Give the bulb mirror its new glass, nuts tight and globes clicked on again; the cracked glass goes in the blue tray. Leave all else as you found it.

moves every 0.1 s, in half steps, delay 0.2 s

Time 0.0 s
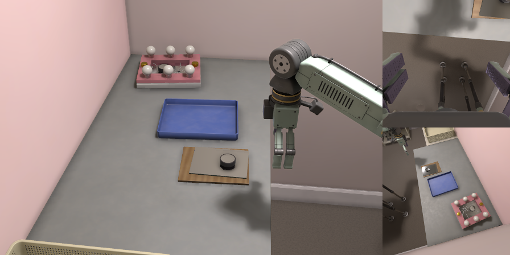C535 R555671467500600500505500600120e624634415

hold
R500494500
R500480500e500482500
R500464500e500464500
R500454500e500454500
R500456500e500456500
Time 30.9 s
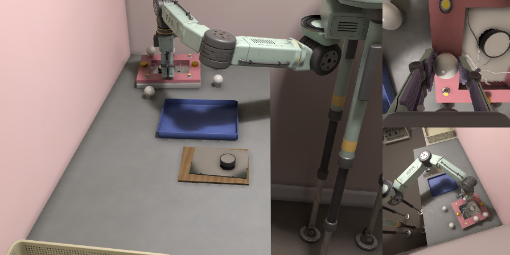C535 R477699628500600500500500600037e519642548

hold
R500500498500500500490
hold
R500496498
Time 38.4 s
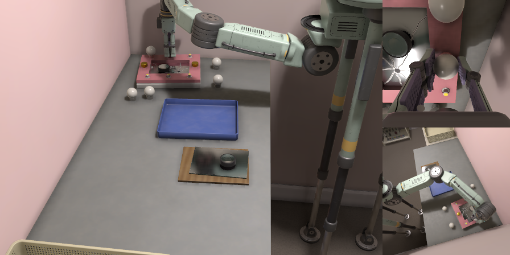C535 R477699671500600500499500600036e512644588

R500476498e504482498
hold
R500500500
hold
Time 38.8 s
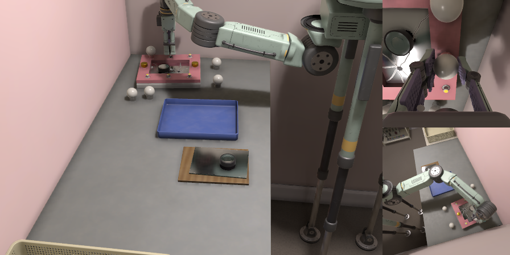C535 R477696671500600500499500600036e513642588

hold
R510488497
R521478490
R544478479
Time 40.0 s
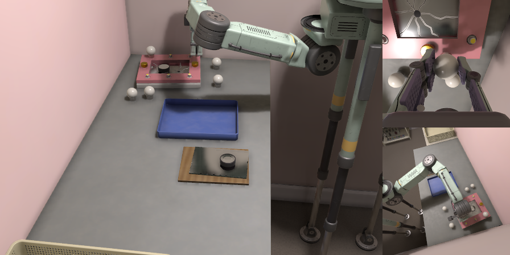C535 R506692657499600500499500600036e516635567

R585536461e507506464
R569548469e502514474
R548554480e497520486
R525550490e495520492
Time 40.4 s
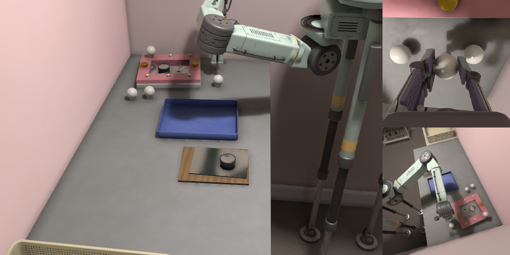C535 R527699647499600500499500600036e518636557

R508536497
R500522500
R500512500500500500516
R500506500
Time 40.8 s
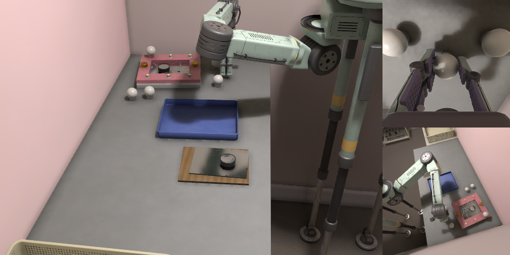C535 R532708645500600500499500600036e517640557

hold
hold
hold
hold
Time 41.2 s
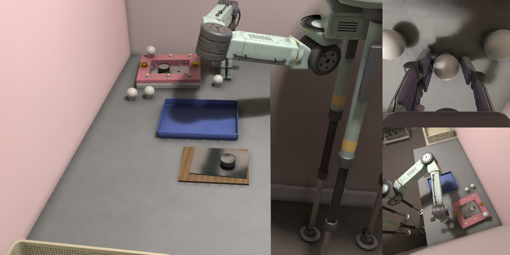C535 R532710645500600500499500600052e517640557

R500480500
R496458502
R482444505
R461440513e506476504
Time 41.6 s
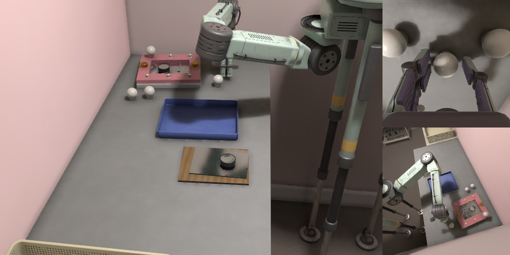C535 R532707646500600500499500600052e517639557

R432450523e501482516
R409464531e494494528
R397474536e491500535
R397478536e491502539
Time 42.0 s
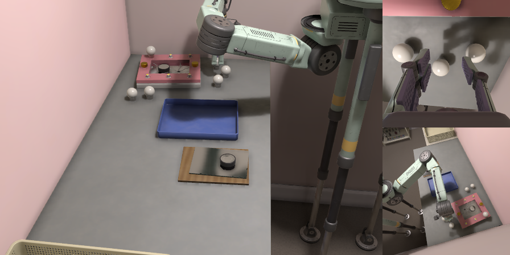C535 R518694650500600500499500600052e517635560

R395480536e488508547
R397484534e490506551
R393486535e491504557
R395486536e493506564
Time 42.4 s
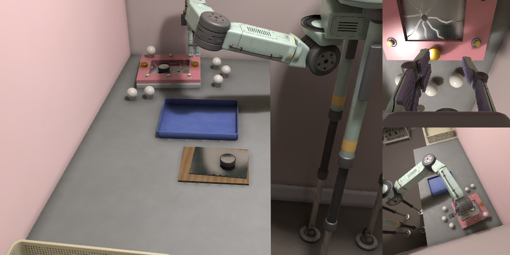C535 R495689658501600500499500600052e515636570

R395488536e494510574
R393490535e499510582
R401494534e505508585
R411496531
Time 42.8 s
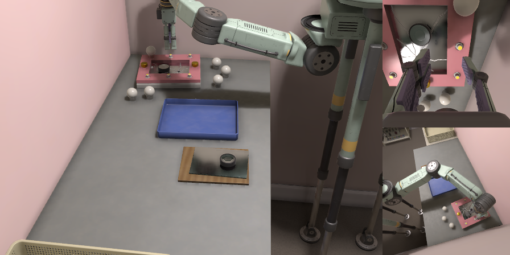C535 R473687665502600500499500600052e514638586

R432504523
R455512514
R475510508
hold
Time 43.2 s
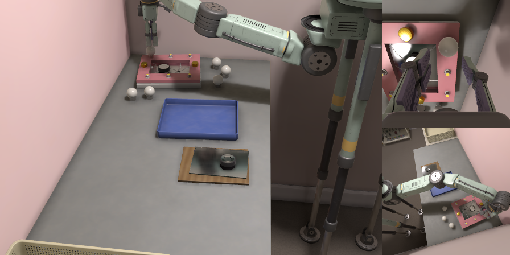C535 R459686670501600500499500600052e515640601

hold
hold
R500520500500500502500
R500540500
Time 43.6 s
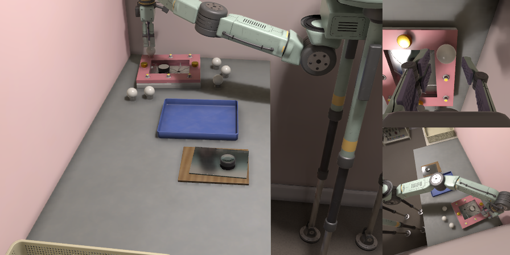C535 R457687671500600500499500600052e516641604

R500550500
R500546500
R500532500
R500520500
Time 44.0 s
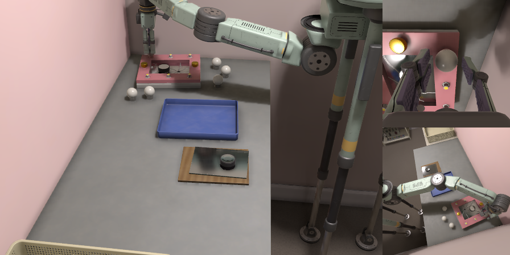C535 R457696671500600500499500600052e515645602

hold
hold
R500500500500502500477
hold
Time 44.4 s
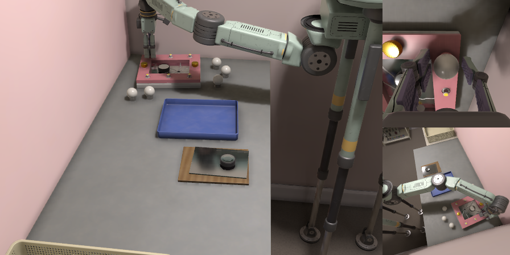C535 R457699671500600500499500600052e514647601

R500500500500500500500
hold
hold
hold
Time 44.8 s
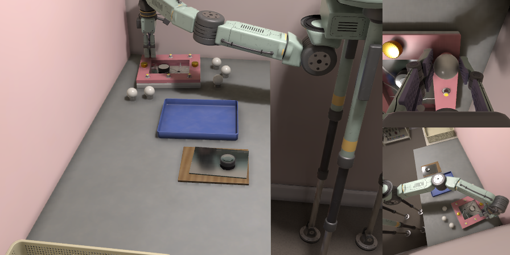C535 R457699671500600500500500600038e514647601

hold
hold
R500500498500500500490
hold
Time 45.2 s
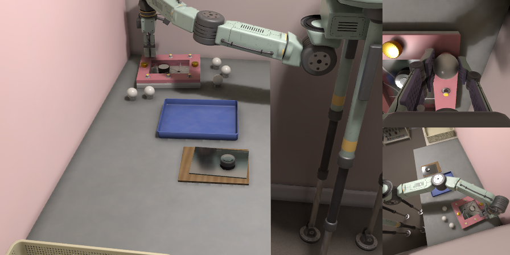C535 R457699671500600500500500600036e514647601

hold
R500494498
R500490498
R500484498
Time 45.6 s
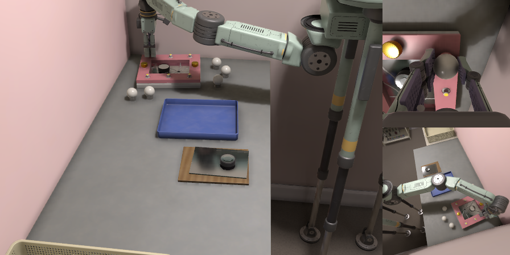C535 R457699671500600500500500600036e514647601

R500478498e504482502
R500484500
R500496500
hold
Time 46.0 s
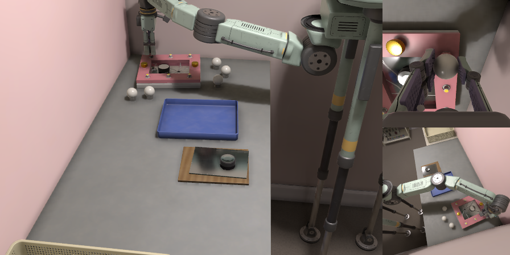C535 R457696671499600500500500600036e514645601

hold
R499488490
R498476476
R498474448
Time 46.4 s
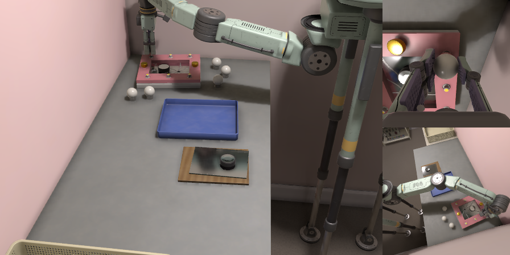C535 R457696671500600500500500600036e514645601

R498478424
R497484407e495484407
R498488398e502484402
R499490394e506490402
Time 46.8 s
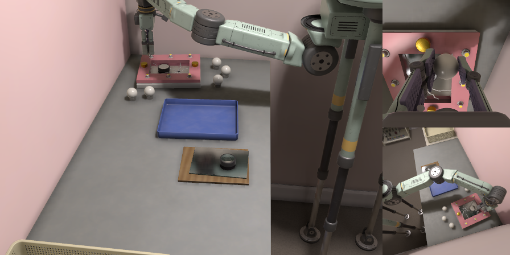C535 R456691655499600500500500600036e513641585

R498494396e509494408
R497498393e513496413
R497502393e519500415
R498504396e520502421
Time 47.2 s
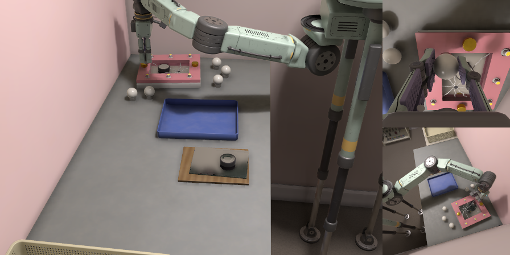C535 R456689632499600500500500600036e515639564

R498508398e524504424
R496514395e526506426
R496522397e528508432
R498532402
